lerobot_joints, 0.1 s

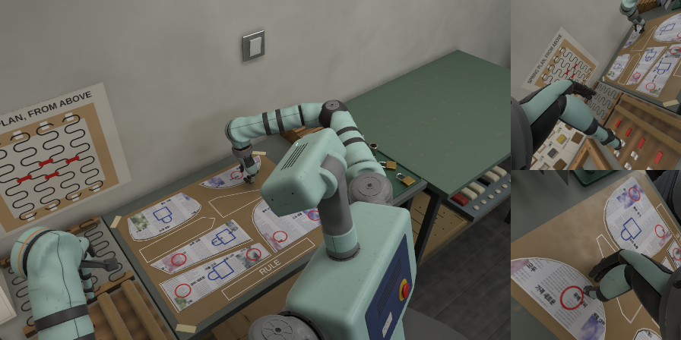R joints 102 75 -89 89 133 -99 -98, 582 -337 835, 51 -20 -84, -81 22 -54, 17, tips 12 25 104, 18 54 105, 3 54 105. L joints 105 102 -45 100 154 -106 29, 466 329 1142, 0 0 -100, -77 64 0, 81, tips 13 10 103, 18 -89 104, 3 -90 105. Torso joints 128. Base. Camera -69 554 1800, 43 -63 -65, -84 -54 -3
{"right_j1.pos": 101.5, "right_j2.pos": 74.5, "right_j3.pos": -88.8, "right_j4.pos": 89.3, "right_j5.pos": 133.1, "right_j6.pos": -99.1, "right_j7.pos": -97.6, "right_grip.pos": 21, "right_thumb_x.pos": 12.2, "right_thumb_y.pos": 24.7, "right_thumb_z.pos": 104.2, "right_index_x.pos": 18.0, "right_index_y.pos": 54.1, "right_index_z.pos": 105.4, "right_middle_x.pos": 3.2, "right_middle_y.pos": 54.5, "right_middle_z.pos": 104.8, "left_j1.pos": 104.6, "left_j2.pos": 102.0, "left_j3.pos": -45.1, "left_j4.pos": 99.6, "left_j5.pos": 154.0, "left_j6.pos": -106.2, "left_j7.pos": 29.3, "left_grip.pos": 100, "left_thumb_x.pos": 12.7, "left_thumb_y.pos": 10.3, "left_thumb_z.pos": 103.3, "left_index_x.pos": 17.8, "left_index_y.pos": -89.1, "left_index_z.pos": 104.2, "left_middle_x.pos": 3.4, "left_middle_y.pos": -89.6, "left_middle_z.pos": 105.2, "t1.pos": 128.4, "forward.pos": 0.0, "left.pos": 0.0, "turn_left.pos": 0.0}

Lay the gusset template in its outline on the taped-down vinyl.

{"right_j1.pos": 105.9, "right_j2.pos": 75.7, "right_j3.pos": -89.6, "right_j4.pos": 88.3, "right_j5.pos": 141.3, "right_j6.pos": -105.4, "right_j7.pos": -91.7, "right_grip.pos": 22, "right_thumb_x.pos": 12.3, "right_thumb_y.pos": 24.1, "right_thumb_z.pos": 104.2, "right_index_x.pos": 18.0, "right_index_y.pos": 54.4, "right_index_z.pos": 105.4, "right_middle_x.pos": 3.2, "right_middle_y.pos": 55.0, "right_middle_z.pos": 104.8, "left_j1.pos": 104.5, "left_j2.pos": 102.0, "left_j3.pos": -45.1, "left_j4.pos": 99.6, "left_j5.pos": 153.9, "left_j6.pos": -106.2, "left_j7.pos": 29.4, "left_grip.pos": 100, "left_thumb_x.pos": 12.7, "left_thumb_y.pos": 10.3, "left_thumb_z.pos": 103.3, "left_index_x.pos": 17.8, "left_index_y.pos": -89.1, "left_index_z.pos": 104.2, "left_middle_x.pos": 3.4, "left_middle_y.pos": -89.6, "left_middle_z.pos": 105.2, "t1.pos": 128.5, "forward.pos": 0.1, "left.pos": 0.1, "turn_left.pos": 0.0}
